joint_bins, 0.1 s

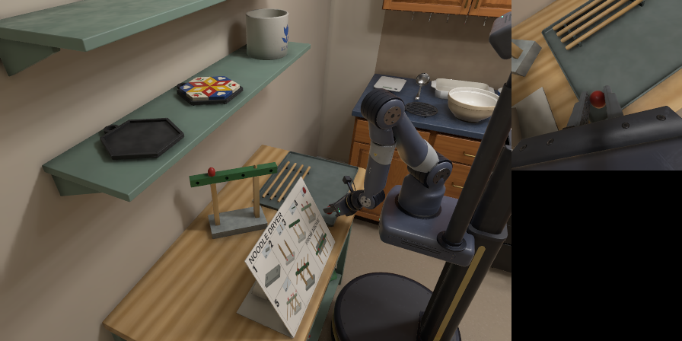R joints -45 48 132 -114 46 0, 367 99 914, 68 -26 -69, -36 -93 0, 26. Torso joints 582. Base. Camera 142 1182 1865, 37 -73 -58, -90 -44 -2

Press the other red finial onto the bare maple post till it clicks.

129 116 130 135 124 114 36 128 128 128 128
